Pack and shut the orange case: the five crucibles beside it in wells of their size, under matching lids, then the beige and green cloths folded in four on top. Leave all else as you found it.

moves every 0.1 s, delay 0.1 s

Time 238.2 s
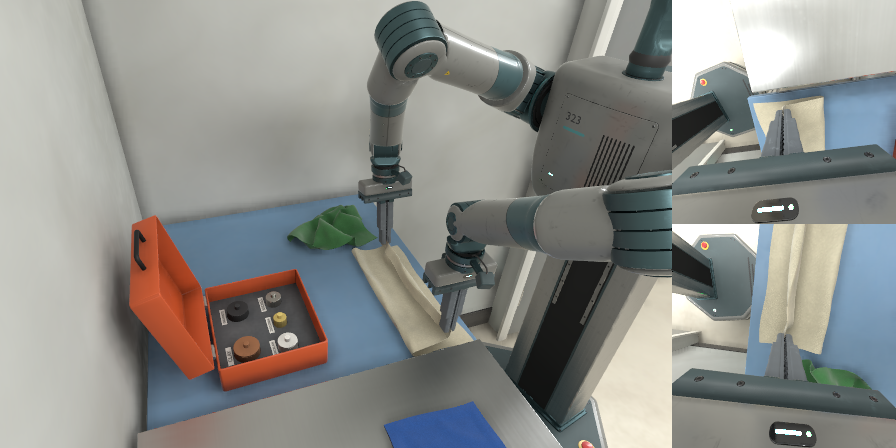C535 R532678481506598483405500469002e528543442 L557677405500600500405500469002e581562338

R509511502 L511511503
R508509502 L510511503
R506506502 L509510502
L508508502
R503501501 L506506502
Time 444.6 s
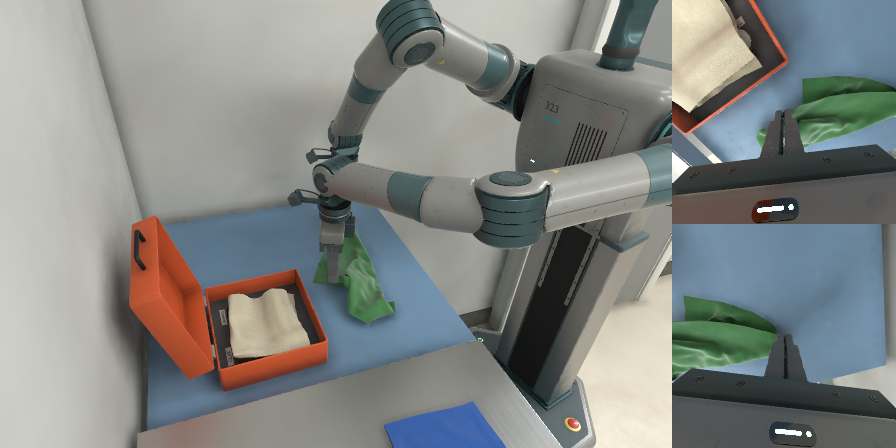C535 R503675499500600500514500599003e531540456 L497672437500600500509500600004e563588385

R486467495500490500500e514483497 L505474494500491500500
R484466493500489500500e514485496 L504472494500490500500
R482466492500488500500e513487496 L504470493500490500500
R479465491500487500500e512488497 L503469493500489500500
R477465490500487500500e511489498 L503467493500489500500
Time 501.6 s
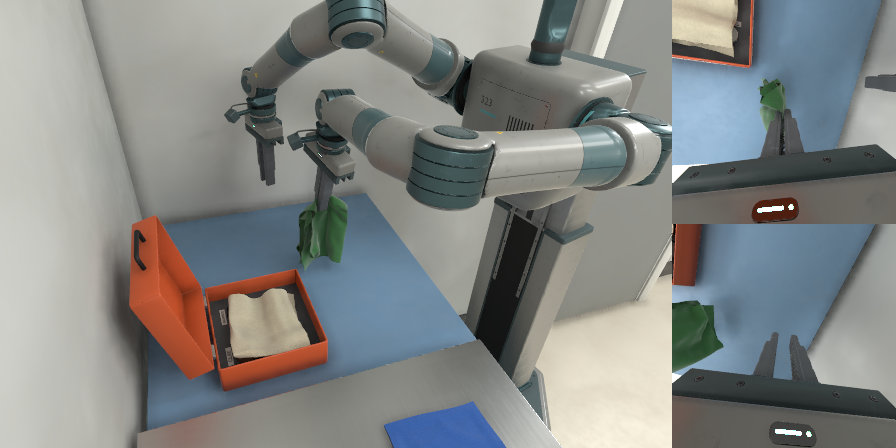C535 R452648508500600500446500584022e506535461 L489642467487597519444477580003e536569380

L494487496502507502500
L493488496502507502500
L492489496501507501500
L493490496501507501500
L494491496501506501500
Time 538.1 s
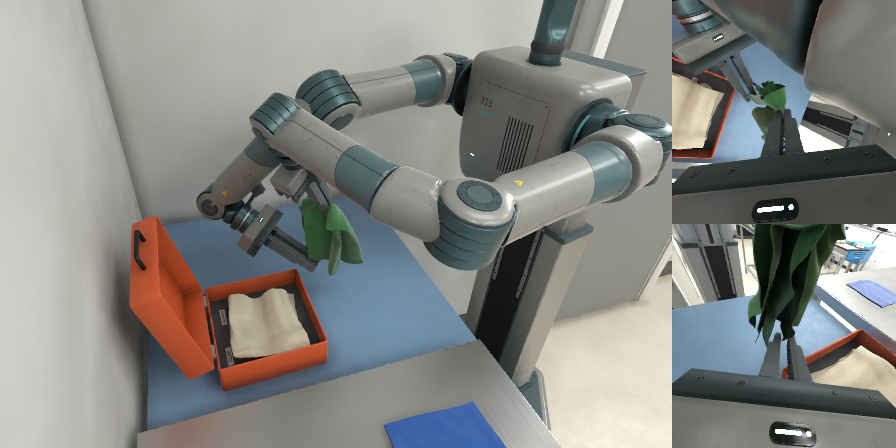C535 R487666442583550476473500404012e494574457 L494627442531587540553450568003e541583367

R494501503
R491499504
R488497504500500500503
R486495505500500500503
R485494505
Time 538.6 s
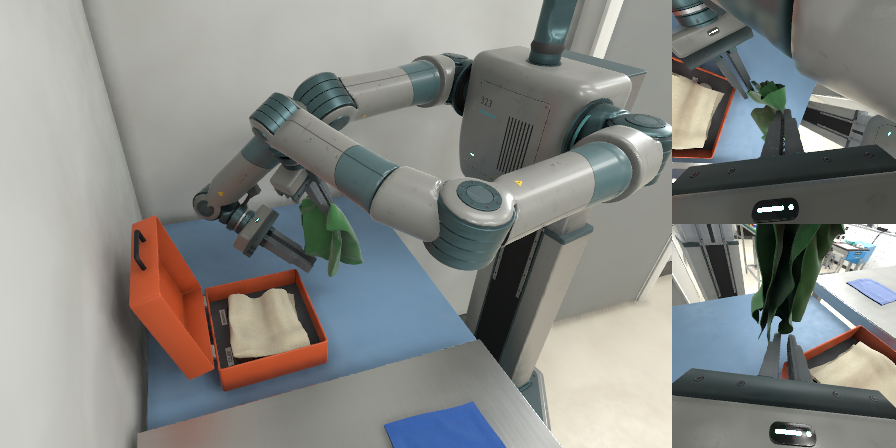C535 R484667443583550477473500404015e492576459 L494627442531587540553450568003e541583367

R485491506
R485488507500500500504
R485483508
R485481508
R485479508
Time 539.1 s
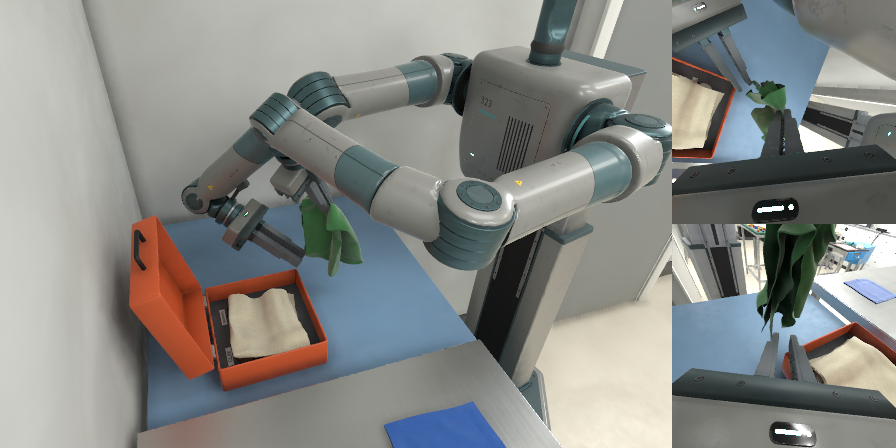C535 R478664445584550477473500404019e489576462 L494627442531587540553450568003e541583367

R486479508500501500504
R490480509500503500500
R496481510500506500500
R502482512500509500500
R506483512500511500503e499476507
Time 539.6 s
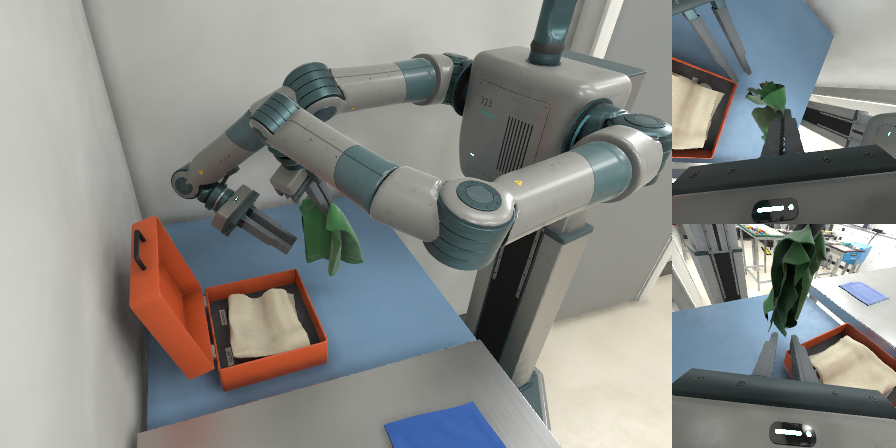C535 R473656448583550475471500404023e487572466 L493627442531587540553450568003e541583367

R508483513500513500500e500474507
R509484513500513500500
R509485513500514500500
R508485513500513500503
R508484513500513500500
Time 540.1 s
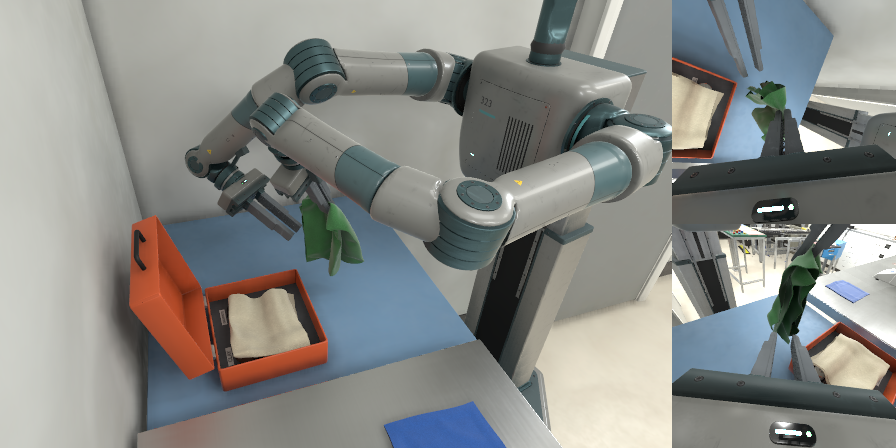C535 R475650453577550461455500411026e488561467 L494627442531587540553450568003e541583367

R508484513500513500500
R508486511500511500500
R507489509500509500500
R505493505500506500500
R503496503 L501499500
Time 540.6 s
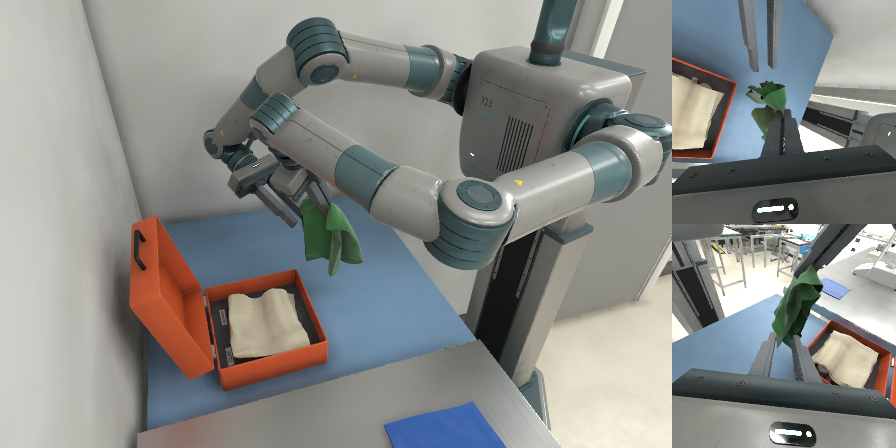C535 R478645458570550449441500419029e489553469 L494627442531587540553450568003e541583367

hold
hold
hold
hold
R503500500500500500504
R505501499500500500508
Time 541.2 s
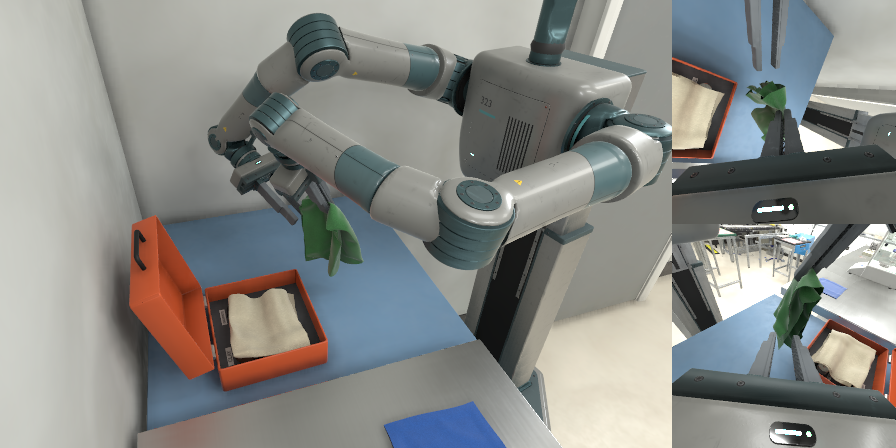C535 R478644458568550447439500421029e489552470 L493627442531587540553450568003e541583367

R507502498
R509503497500500500504
R509504497
R510504496500500500503
R510503496
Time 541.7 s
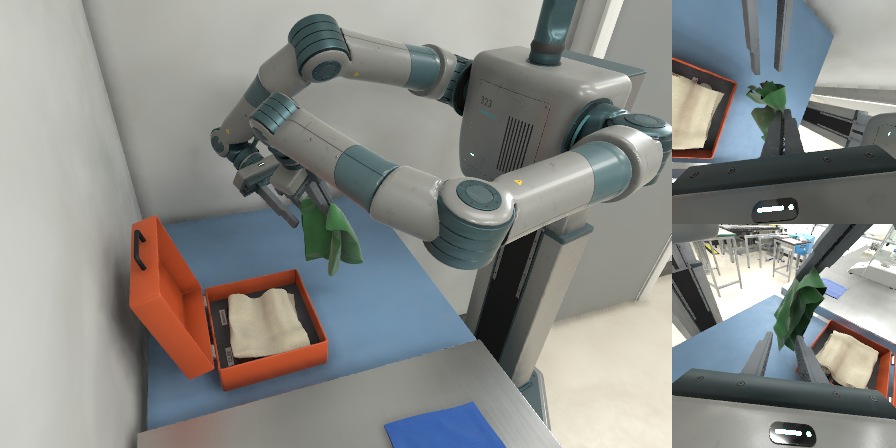C535 R480645458568550447439500421041e490552468 L493627442531587540553450568003e541583367

R510502496
R510501496
R509500495
R509500494
R509499494
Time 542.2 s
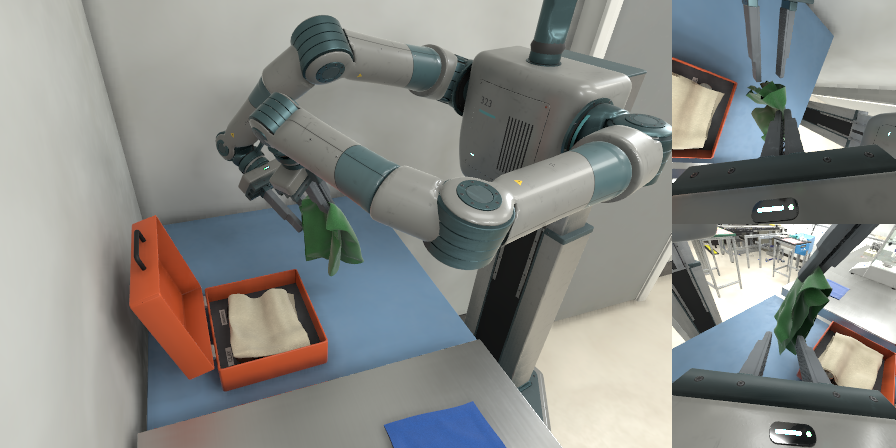C535 R483647456569550447438500421044e492552466 L493627442531587540553450568003e541583367

R509499494
R509499494
R509499494
R509499494
R509499494
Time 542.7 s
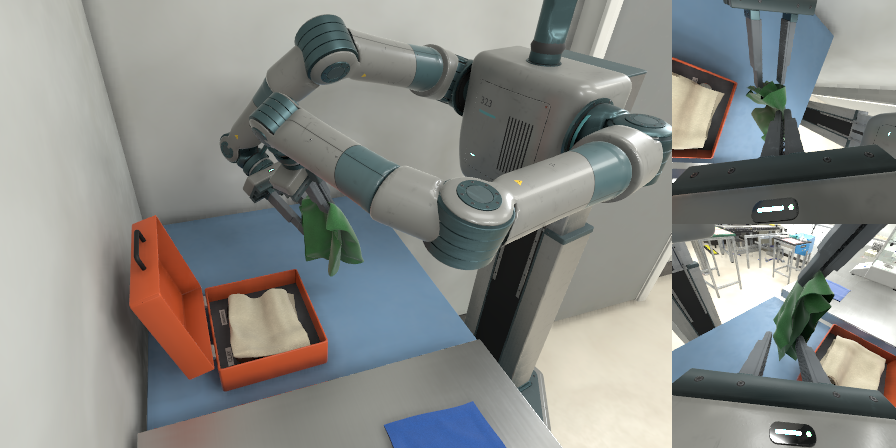C535 R486647453568550447438500421044e494551464 L493627442531587540553450568003e541583367

R508498494
R506497495
R505496496
R504495496
R504495496
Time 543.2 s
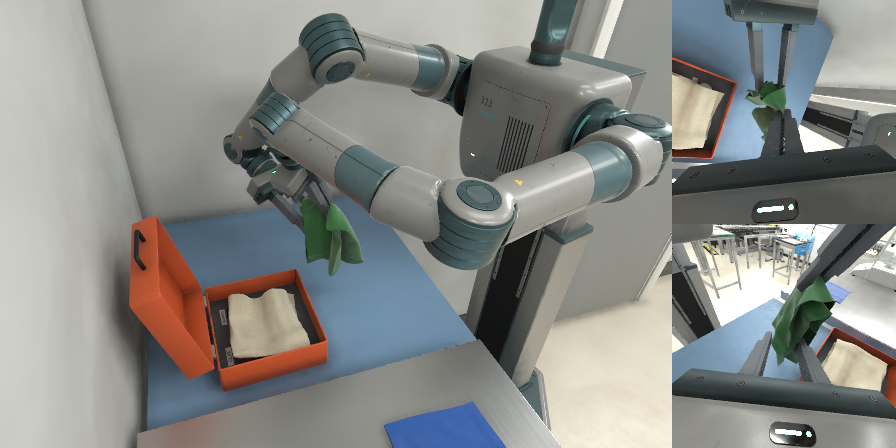C535 R489646451568550447439500421044e496551462 L493627442531587540553450568003e541583367

R504495496
R504496497
hold
hold
hold
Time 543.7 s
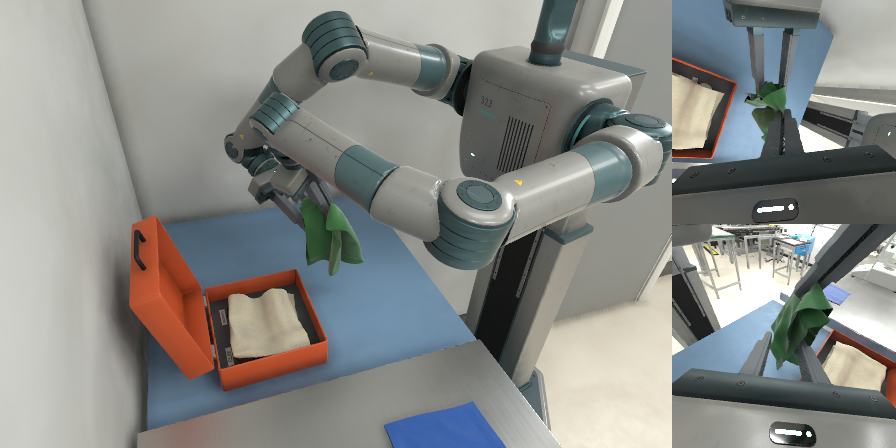C535 R490645450569550447439500421044e497549461 L493627442531587540553450568003e541583367

hold
R501499500500500501495
hold
hold
R501499500
R500499500500500500491
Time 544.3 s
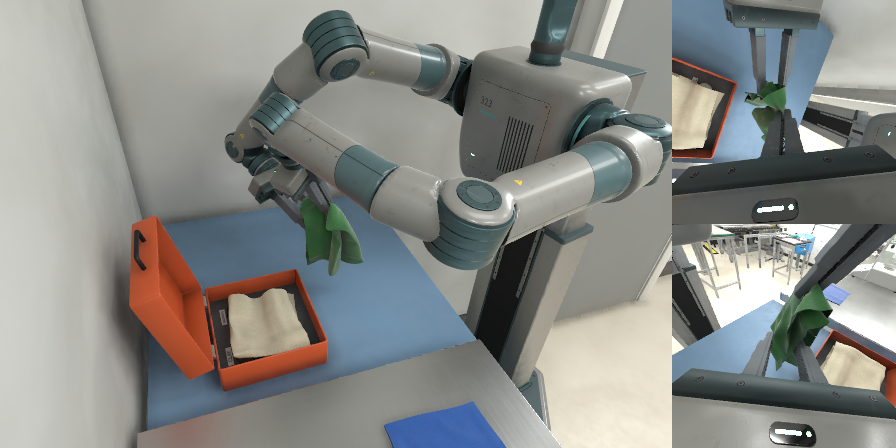C535 R490645449568550447439500421039e498549461 L493627442531587540553450568003e541583367

R500499499
R500499499500500500491
R500499499
R500499499500500500491
R500499498
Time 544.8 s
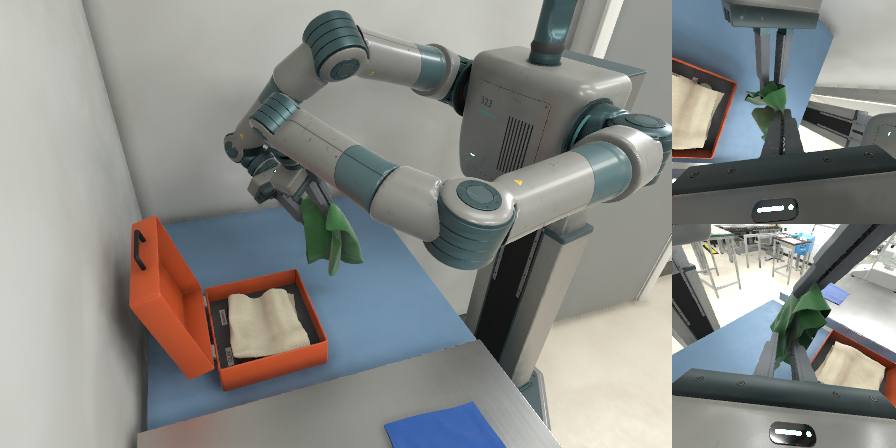C535 R489645449568550447439500421021e497549461 L493627442531587540553450568003e541583367

hold
hold
hold
R501499500500500500496
hold
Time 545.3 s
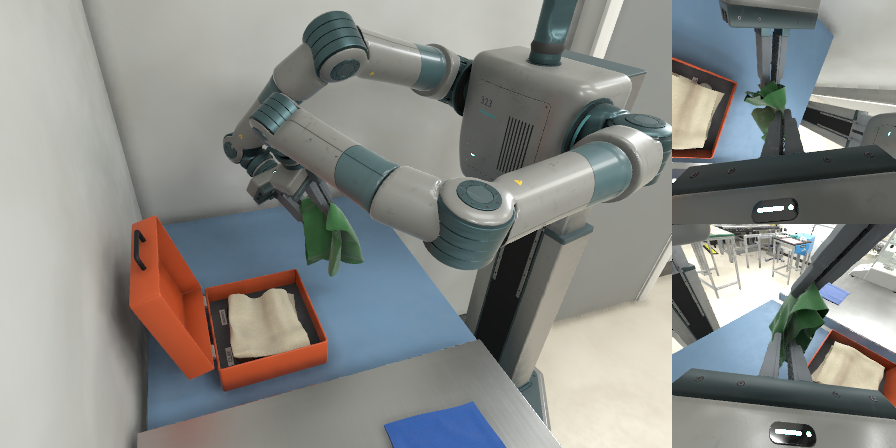C535 R489645449568550447439500421012e498549461 L493627442531587540553450568003e541583367

R500499500
hold
hold
hold
hold
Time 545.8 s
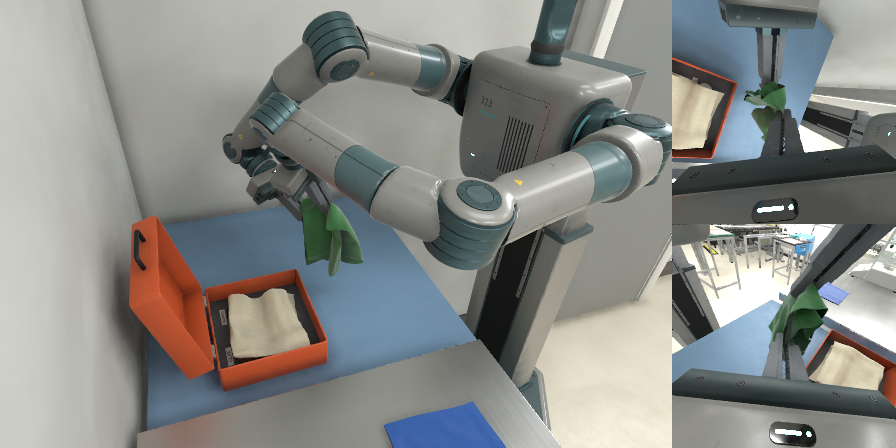C535 R489645448568550447439500421006e497549461 L493627442531587540553450568003e541583367

R502501500
R502502500
R502505500
R502507500
R502509500
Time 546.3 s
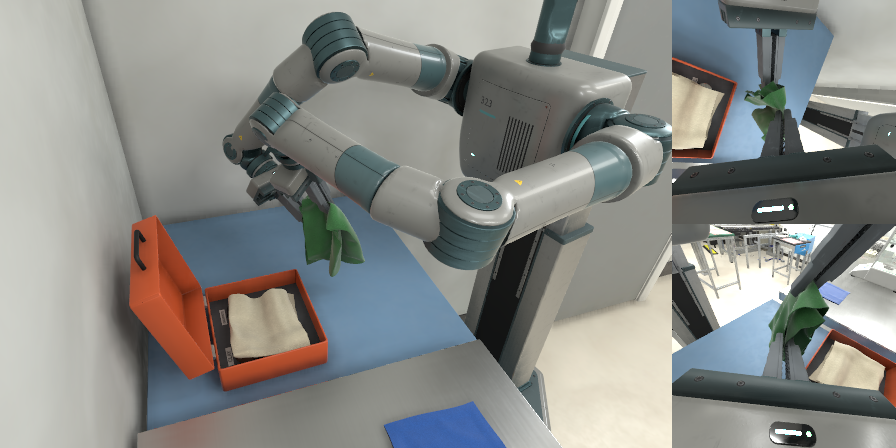C535 R489645448568550447439500421006e497550461 L493627442531587540553450568003e541583367

R502510501
R502510501
R502510501
R502510500
R501510500
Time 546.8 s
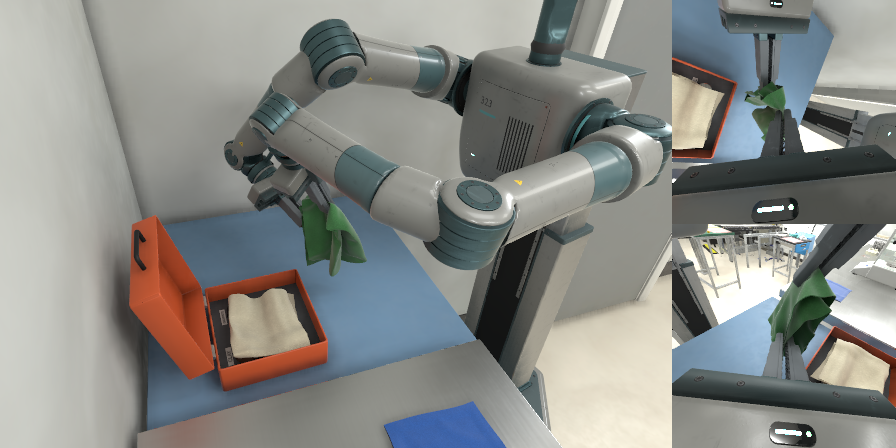C535 R489649448568550447439500421006e496553461 L493627442531587540553450568003e541583367

R502510500
R502511500
R502511501
R502511501
R501510501
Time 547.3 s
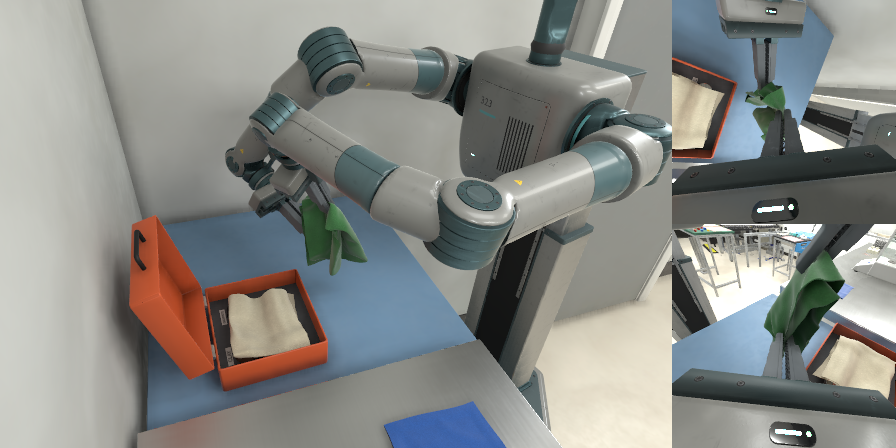C535 R489654448569550447439500421006e495556460 L493627442531587540553450568003e541583367

R502510501
R502510501
R502510501
R501510501
R501510501
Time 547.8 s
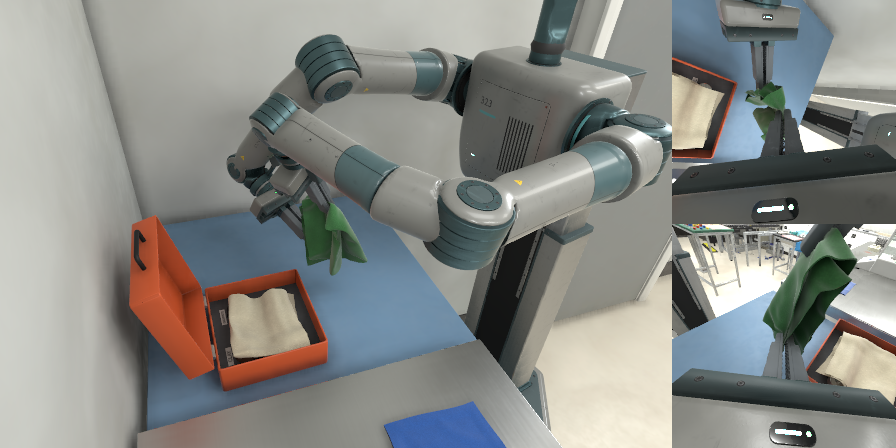C535 R490658449568550447439500421006e494560460 L493627442531587540553450568003e541583367

R502511501
R502511501500500500503
R502510501
R501509501500500500509
R500508502
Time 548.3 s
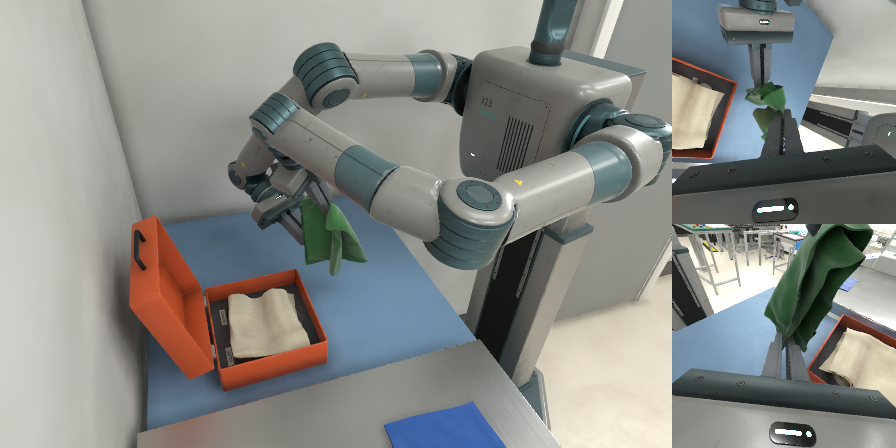C535 R490662449569550447439500421008e493563461 L493627442531587540553450568003e541583367

R499506503500500500507
R498504504
R496502505
R493500507
R489498509
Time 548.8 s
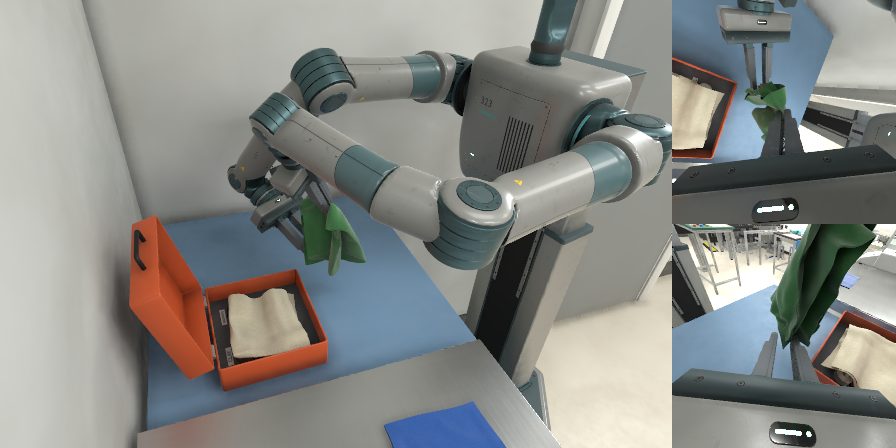C535 R489665450569550447439500421024e491565461 L493627442531587540553450568003e541583367

R486496512
R485495513
R484494513
R485493513
R485489512
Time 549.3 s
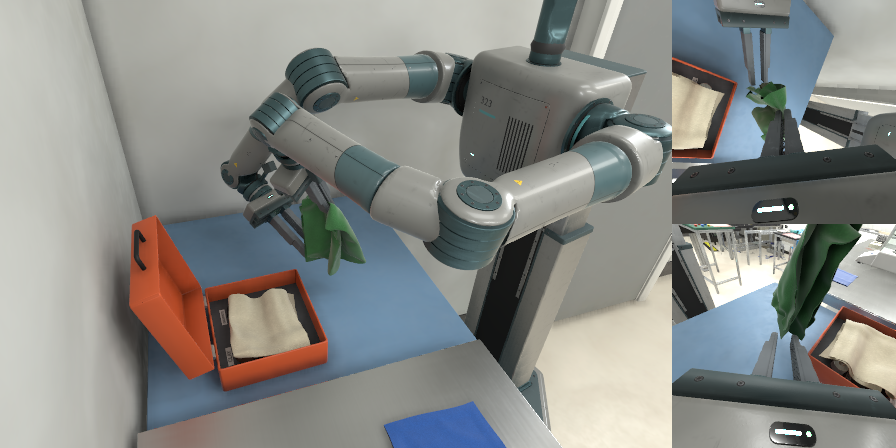C535 R484664454569550447439500421024e488566465 L493627442531587540553450568003e541583367

R486484512
R486479512
R487476511
R487474511
R487474511
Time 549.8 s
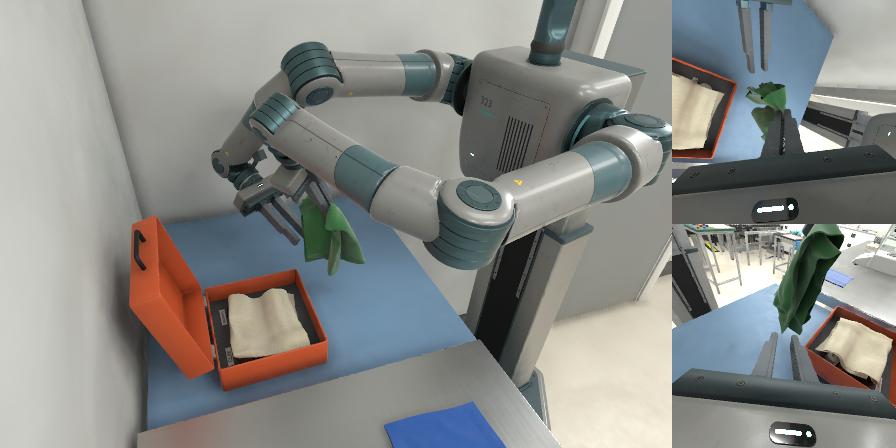C535 R478658459569550447439500421024e486564469 L493627442531587540553450568003e541583367

R489477510
R490481508
R495487505
hold
hold
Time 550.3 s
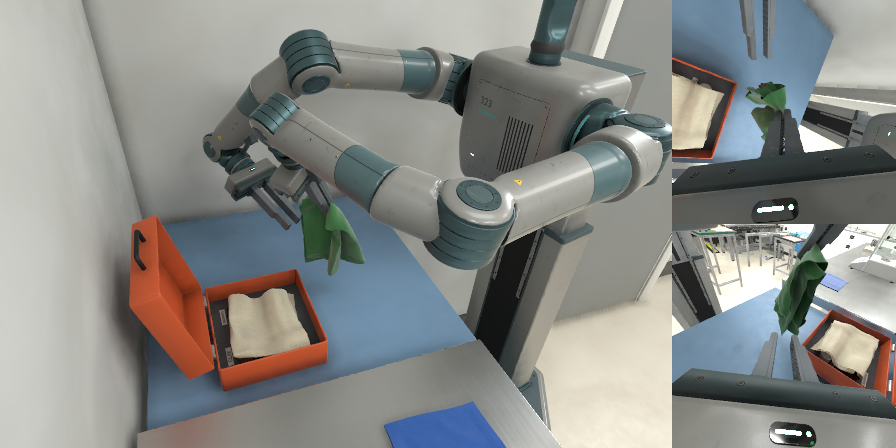C535 R473650462569550447439500421024e485559472 L493627442531587540553450568003e541583367

hold
hold
R499498503501502501500 L501498498500499500500
R497498505503504502500 L501498496499497501500
R493497509505508504500 L501497491498494501500
R491496513507512506500e502485504 L501497487497492502500
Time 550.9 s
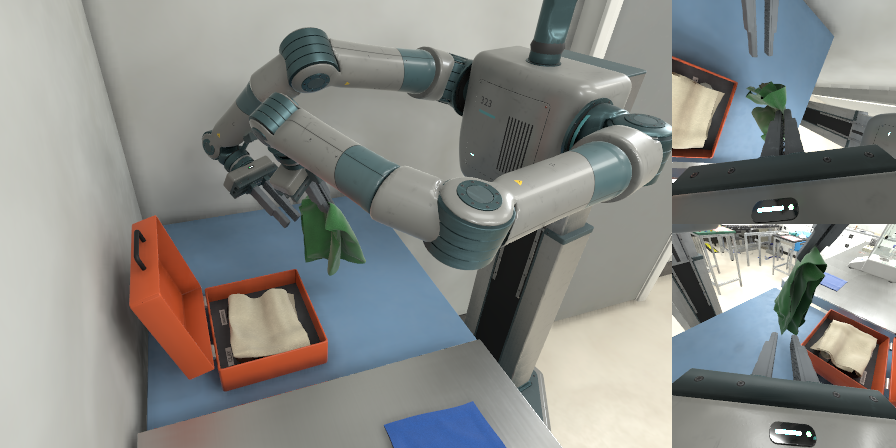C535 R472650463568551446438501422024e485558473 L493627442530587540552450569003e542583367

R488495517509515507500 L501497483496490502500
R486494519510517508500 L501497482496489503500
R485494520511518508500 L500497481495488503500
R484494521511519508500 L500497480495488503500e512490485
R484494521511519508500 L500496480495488503500
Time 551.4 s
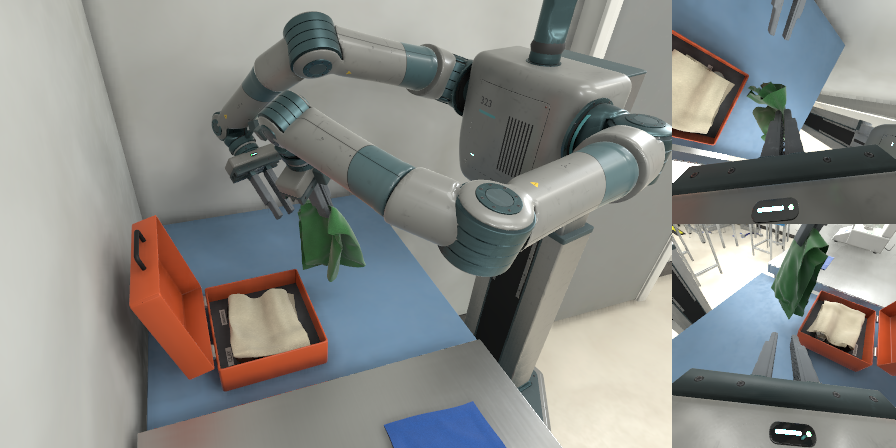C535 R467648469552562441424503435024e487551473 L493626436523589539545455578003e546581361

R484494522511519508500 L500496479495488503500
R484494523512518508500 L499496477495488502500
R485494523512518508500 L498497474494487502500
R486495521512519506500 L497498470493487502500
R487496519511519505500 L496498467492486502500
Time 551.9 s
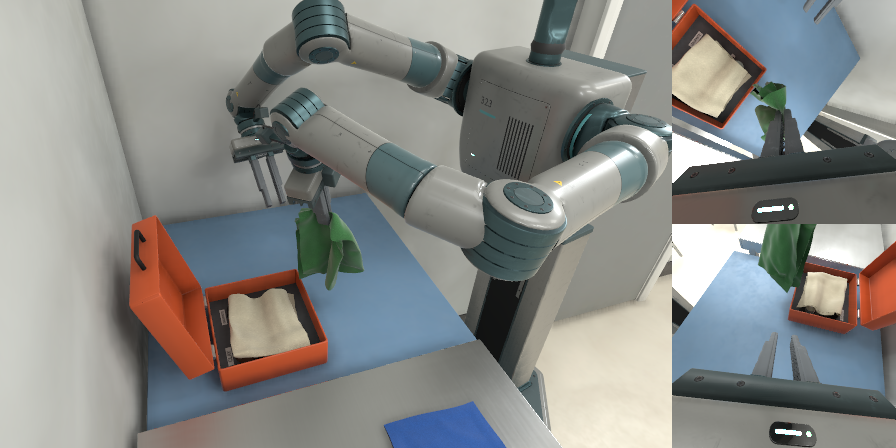C535 R461646477530575441410502457024e491544472 L492625428514593535532462587003e551577355

R490498517511519502500 L495499465492486501500
R493499515511520500500 L495499464491485501500
R495500513511520498500 L495499463491485501500
R496501513511520497500 L495498463491485501500
R496501512510520497500e510501488 L495499463491485502500
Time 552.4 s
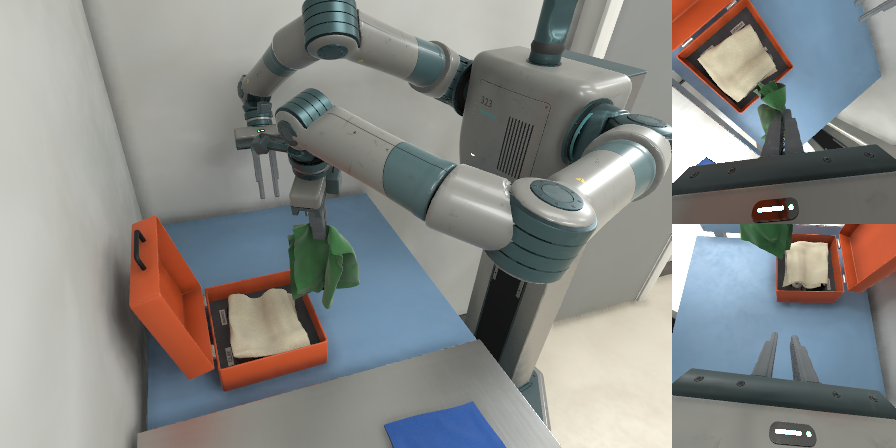C535 R457646484513584448402504482024e496542467 L490625414506596527516472595003e556573350

R496501512510521497500e510501488 L495499463491486501500
R496501512510521497500 L495499463491486501500
R497501512510521497500 L495499465492487501500
R497501513511520496500 L495500466492487501500
R497501513511520496497 L494500469493488500500
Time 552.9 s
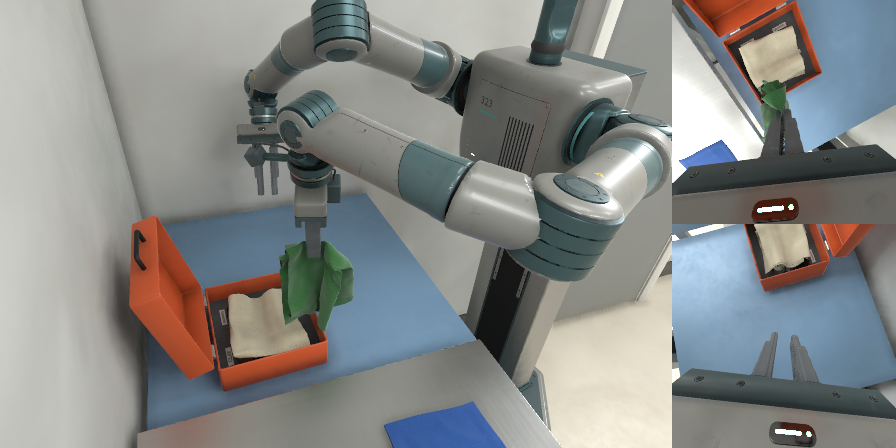C535 R455647488504590457401509511024e500542463 L487625400500599517498483599003e560570347

R497501513511520496497 L494500471494489500500
R498501513510520497500 L494500473494490499500e499494502
R498501513510521497500 L494500474495490499500e499494502
R498501513510521497500 L494500474495490499500
R498501513511521497500e509503491 L494500474495491499500
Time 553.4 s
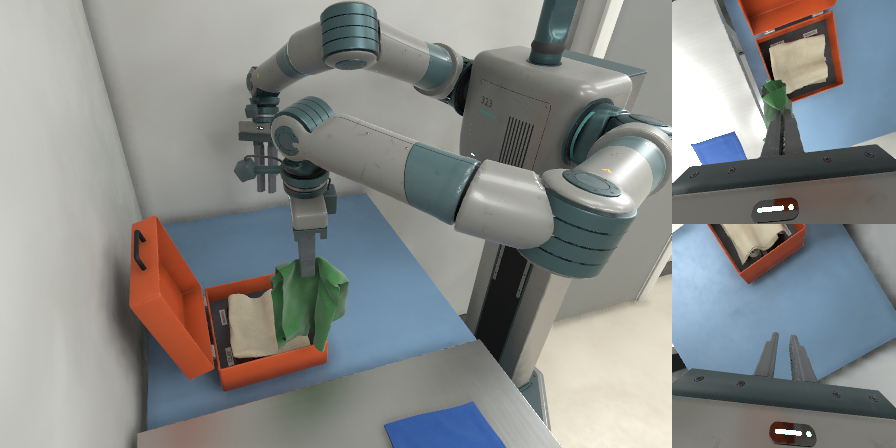C535 R453647493499595470408511538021e504544457 L485625389499600509483491598003e562567346

R498500513511520496500e507495497 L494501474495491499500
R498500513510520497500e505491501 L494500475495491499500
R498500514510520497500e505490501 L495500477495491499500
R499501514510520497500e504497498 L496500481495493500500
R498500514511520497500e503498499 L497499486496495500500
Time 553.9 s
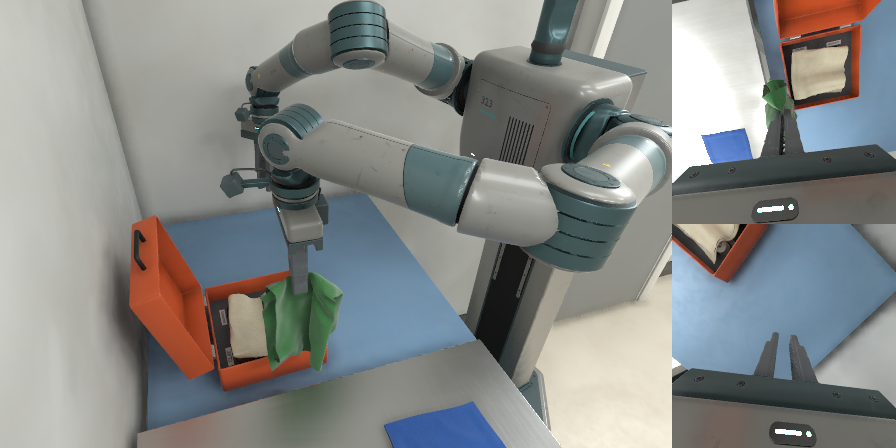C535 R453648498497599484423508563021e507542455 L482626378500600503471497596003e562566347

R499500513510520496500e502498499 L499499492
R499500512510518497500e500496503 L500499496499498500500
R499500510508515497500e499496503
R500499508506511498500e499497503
R500499505503507499500e498499502
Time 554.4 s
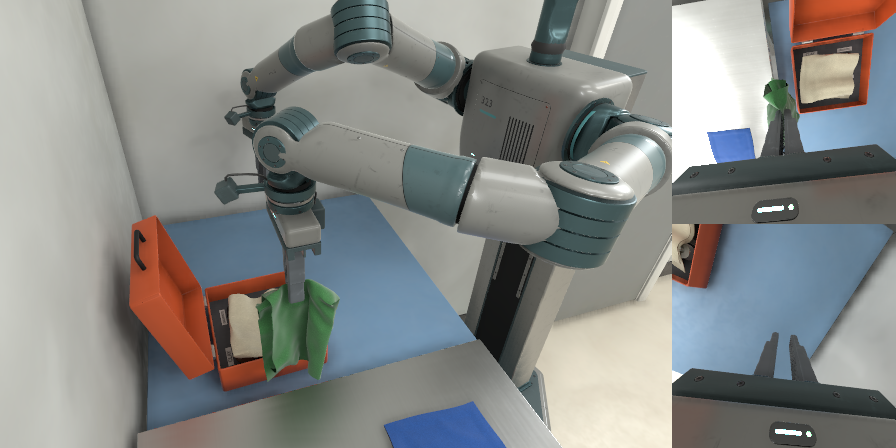C535 R452648502499600497442502581021e509540455 L481626375500600500467500594003e561565347

Re498500501
hold
hold
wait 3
L501499502
hold
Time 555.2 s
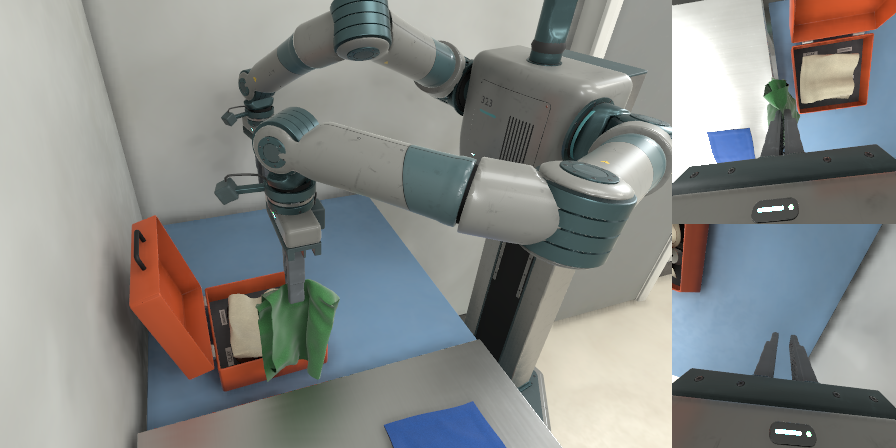C535 R452648503500600500447500585021e509539456 L481626375500600500466500594003e561565347

hold
Re498497504 L501498502
Re496487512
R501499501e495477520
Re493471526
Re493471528
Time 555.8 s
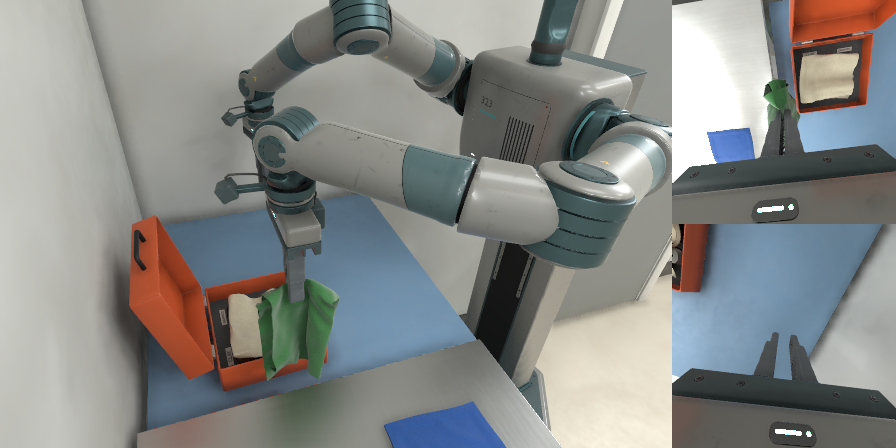C535 R452648503500600500447500585021e508535459 L481626375500600500466500594003e561565347

hold
hold
hold
hold
hold
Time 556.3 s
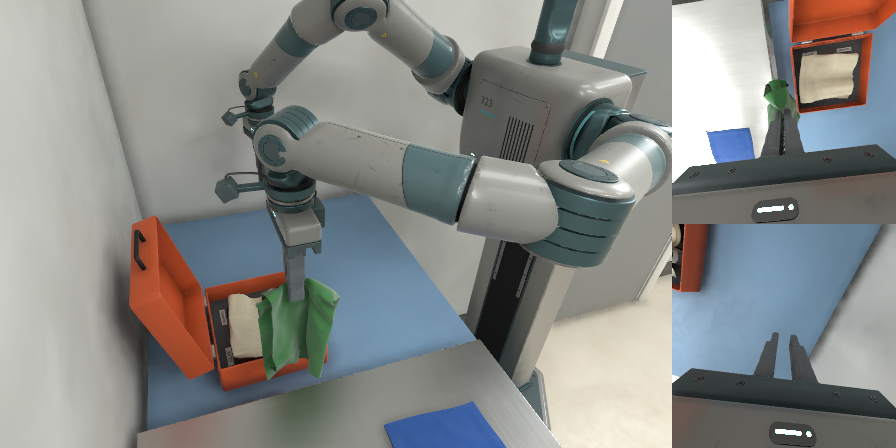C535 R452648504500600500447500585021e507528466 L481626375500600500466500594003e561565347

L501499501
hold
hold
B506495500
B516486500
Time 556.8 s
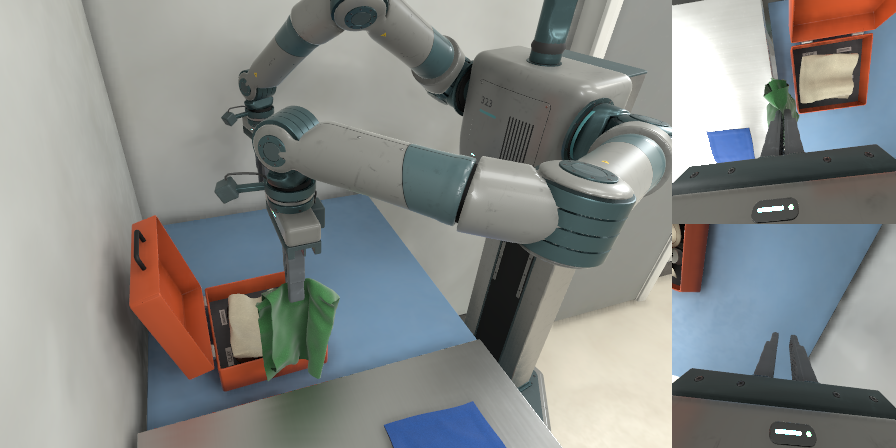C535 R452648504500600500447500585021e507528466 L481626375500600500466500594003e561565347

B525479500
B525480500
B516487499
hold
hold
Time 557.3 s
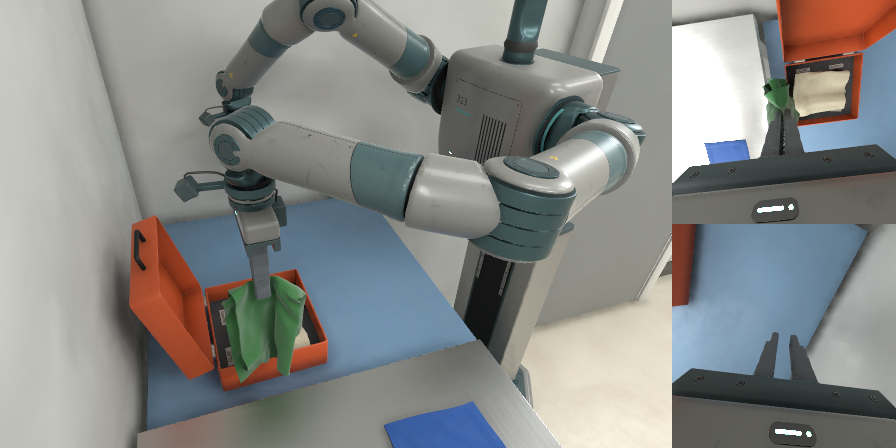C535 R437650506501600500447501585021e494528468 L466627378501600500467501594003e548565350

hold
hold
hold
hold
hold
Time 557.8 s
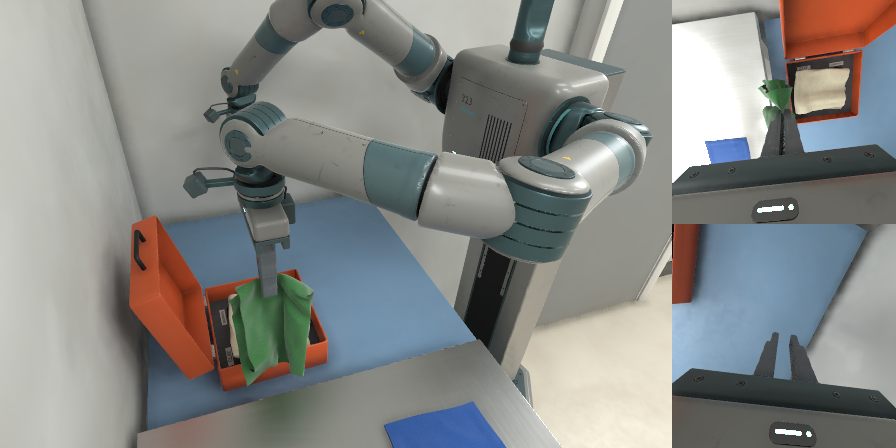C535 R440648506500600500447500585021e495528468 L469626377500600500467500594003e549565349

hold
hold
hold
hold
hold
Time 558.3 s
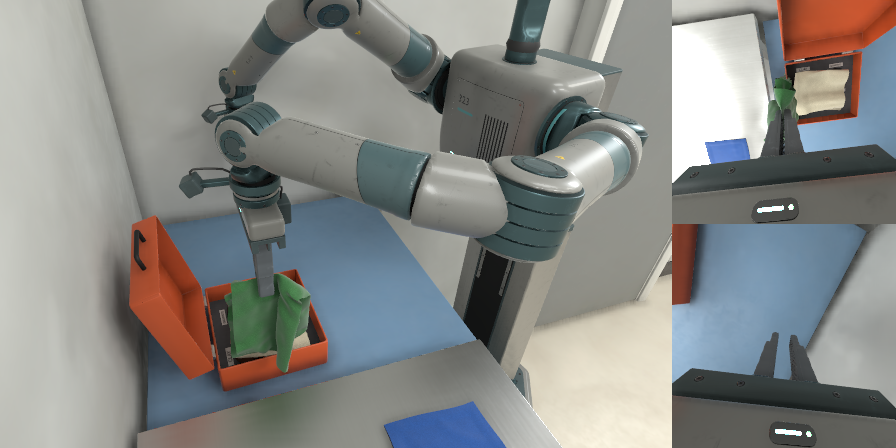C535 R440648506500600500447500585021e494527468 L469626377500600500467500594003e549565349

hold
hold
hold
hold
hold
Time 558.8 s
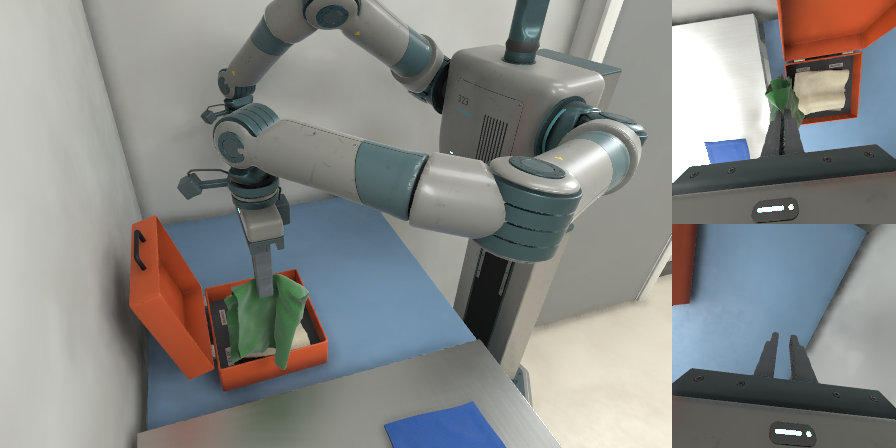C535 R439648506500600500447500585021e494528468 L468626377500600500467500594003e549565349

hold
hold
hold
hold
hold
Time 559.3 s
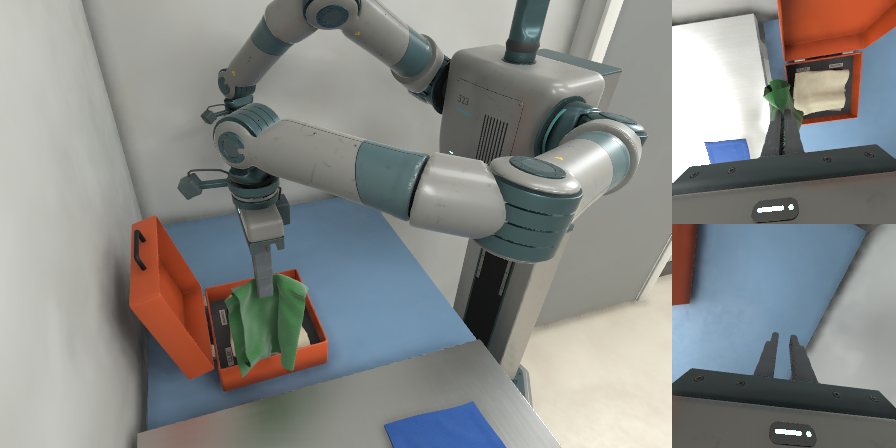C535 R439648506500600500447500585021e494528468 L468626377500600500467500594003e549565349

hold
hold
hold
hold
hold
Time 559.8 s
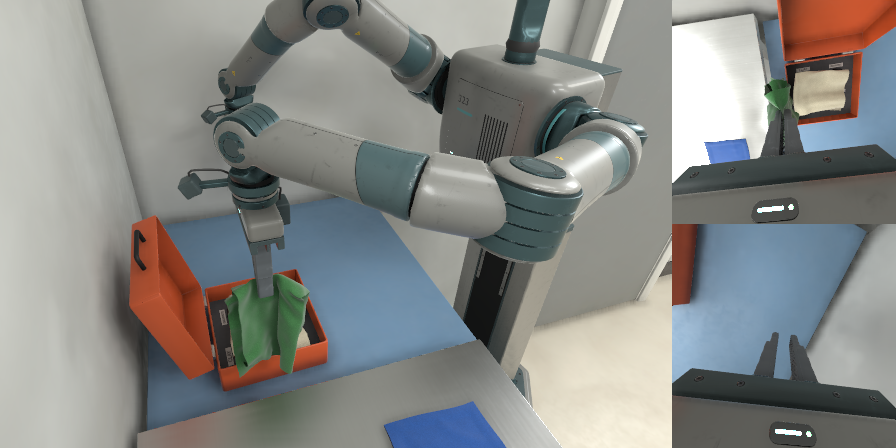C535 R439648506500600500447500585021e494528468 L468626377500600500467500594003e549565349

hold
hold
hold
hold
hold
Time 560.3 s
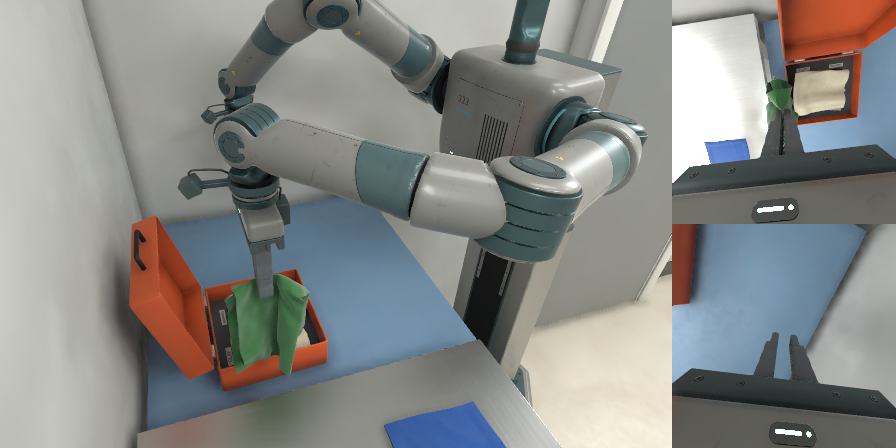C535 R439648506500600500447500585021e494528468 L468626377500600500467500594003e549565349

hold
hold
hold
hold
hold
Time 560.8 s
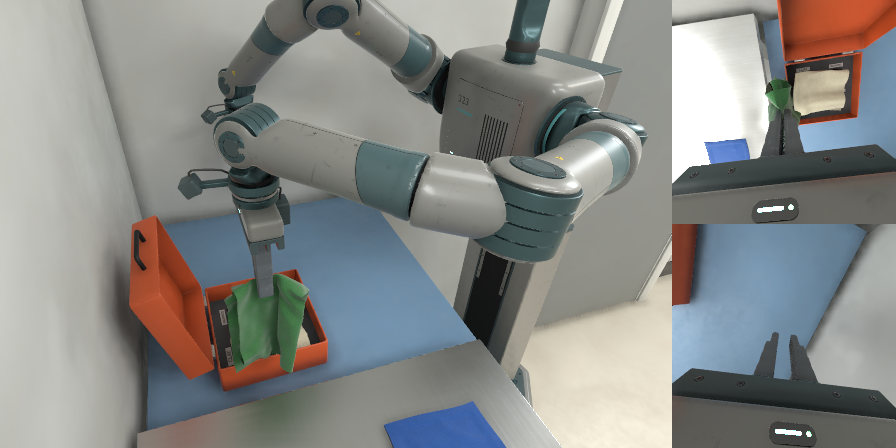C535 R439648506500600500447500585021e494528468 L468626377500600500467500594003e549565349

hold
hold
hold
hold
hold
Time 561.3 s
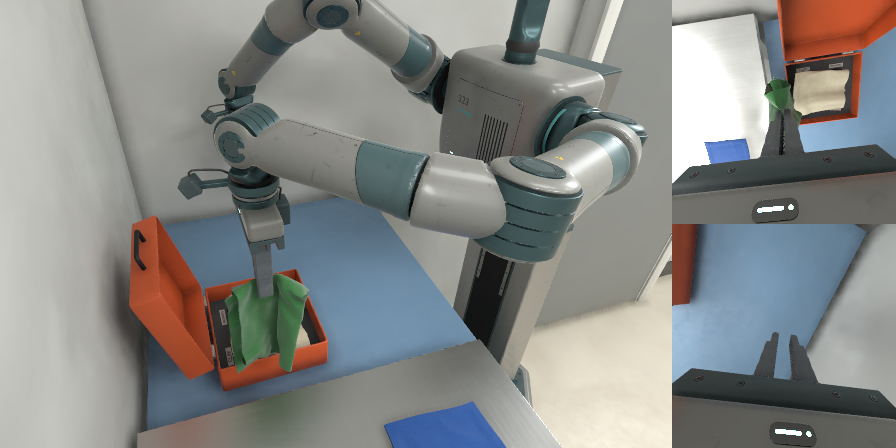C535 R439648506500600500447500585021e494528468 L468626377500600500467500594003e549565349

hold
hold
hold
hold
hold
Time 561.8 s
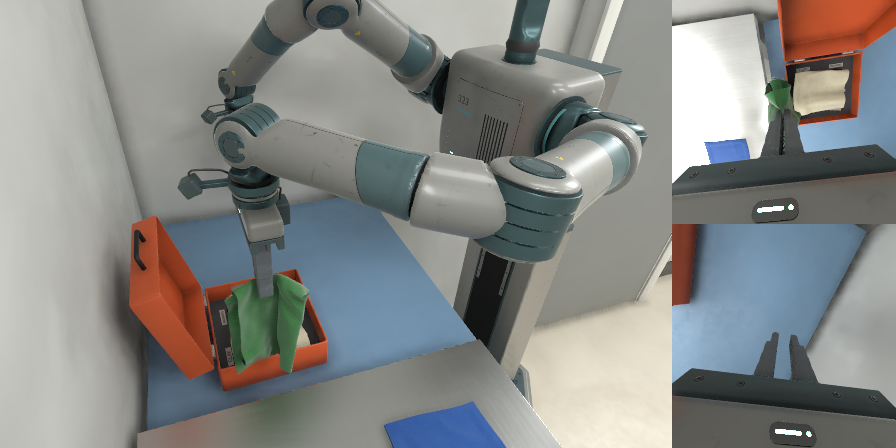C535 R439648506500600500447500585021e494528468 L468626377500600500467500594003e549565349

hold
L502499500
L502500498
L504501495
L505503493
L506504491
